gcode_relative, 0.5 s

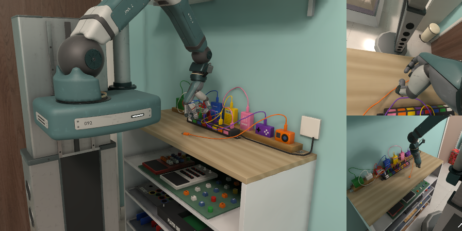R -11 481 97, 40 32 -86, -46 -74 -49, 12, tips 17 28 106, 17 66 108, 7 44 74. Base. Camera 817 -266 376, -78 58 -24, 59 81 1

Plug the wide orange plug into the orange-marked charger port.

G91 G1 X-38.2 Y4.8 Z-18.5 A-7.0 B2.7 C16.6 S12.2
